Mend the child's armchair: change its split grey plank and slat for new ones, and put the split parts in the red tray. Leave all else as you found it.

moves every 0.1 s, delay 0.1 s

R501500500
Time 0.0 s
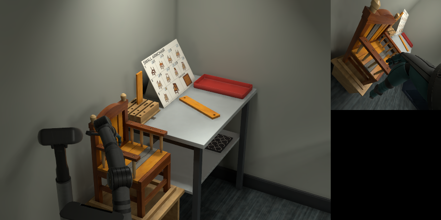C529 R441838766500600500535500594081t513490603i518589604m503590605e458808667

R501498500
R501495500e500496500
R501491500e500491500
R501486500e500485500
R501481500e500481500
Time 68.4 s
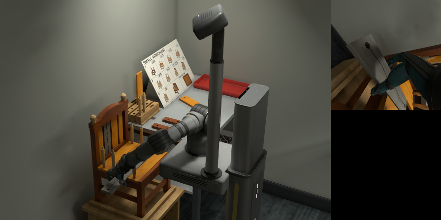C529 R443893782517594529413500549076t513495604i518584605m503583605e496795713

Re504510498
R501500503
hold
hold
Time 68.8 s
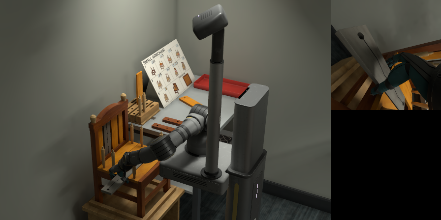C529 R445893785517594530413500549076t513495604i518584605m503583605e499801711

R501499501t500503500i500497500m500497500
Rt500505500i500495500m500495500
Rt500505500i500495500m500495500
Rt500505500i500495500m500495500
Rt500505500i500495500m500495500
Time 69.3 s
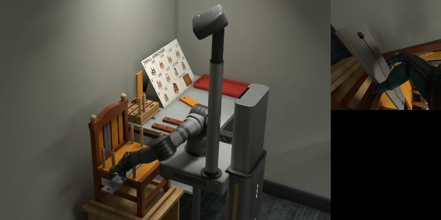C529 R445893786517594530413500549068t513499605i518579605m503579605e499801711

Rt500505500i500495500m500495500
Rt500505500i500495500m500495500
Rt500505500i500495500m500495500
Rt500499500i500495500m500498500
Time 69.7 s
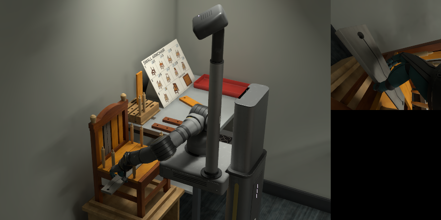C529 R445893786517594530413500549056t513504605i518573605m503573605e499801711

Rt500513500i500492500m500496500
Rt502529496i499483498m500492499
Rt503541490i499476496m500488498
Rm500488498
Rt503539489i500474495m500485497
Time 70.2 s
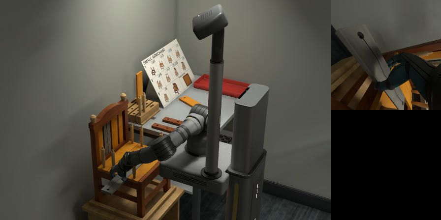C529 R445893786517594530413500549052t513507605i518571605m503572605e499801711

hold
R500499500
R500495500
R500490500
R500487501
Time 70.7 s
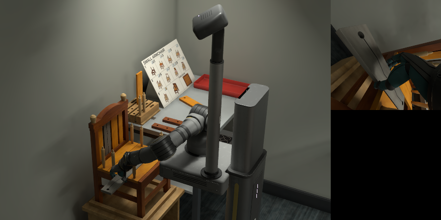C529 R445893785517594530413500549052t513507605i518571605m503572605e499801711

R500485501
R499481499
R498474497
R497468495
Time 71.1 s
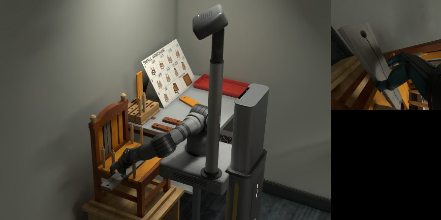C529 R445888785517594530413500549052t513507605i518571605m503572605e499796710

R497464496
R498464497
R499467499e502459509
R500478500e503475505
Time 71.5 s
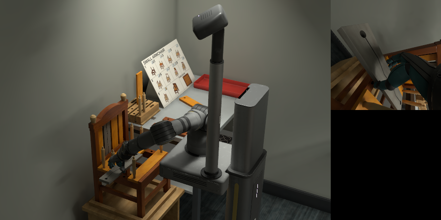C529 R444876783517594530413500549052t513507605i518571605m503572605e499781712

R501489501e502489502
Re500496501
Re499498502
hold
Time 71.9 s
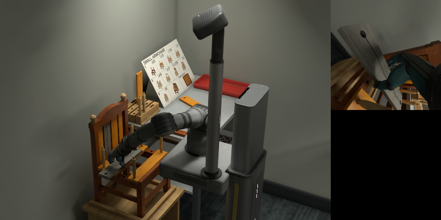C529 R444870783517594530413500549052t513507605i518571605m503572605e499775713

hold
R499493500500503499500
R494483499501506500500e483434564
R487466502501511501500e488425580
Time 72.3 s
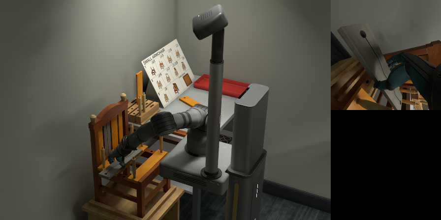C529 R445871783518594530413501550052t513507605i519571605m503572605e498772716

R489454509501517500500e502442571
R498449520501523499500e510457557
R509454533501526499500
R519466545501526499500
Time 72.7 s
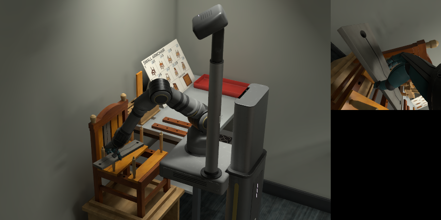C529 R441857785522594527424499565052t513507605i519571605m503572605e496749741

R524479553501525498500
R524489553501523498500
R519495547501520499500
R513498534500515500500
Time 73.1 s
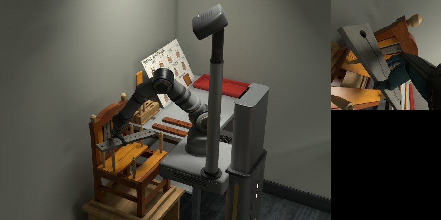C529 R449847802531593520447499585052t513507605i519571605m503572605e498744751

R507499519500508500500
R503500507
hold
hold
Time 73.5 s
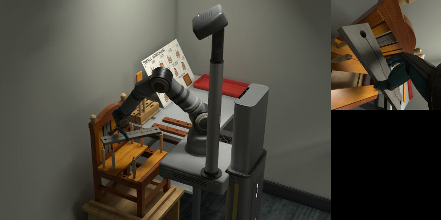C529 R452847811533593516459499591052t513507605i519571605m503572605e497745755

hold
B497498500
B488491499
B475482497
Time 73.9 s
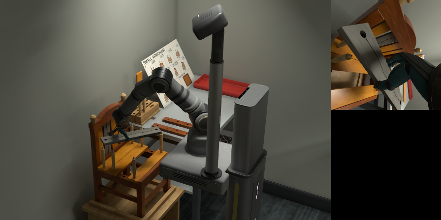C529 R452847811534593516459499591052t513507605i519571605m503572605e497745755

B462474495
B456469495
B457470495
B465475496
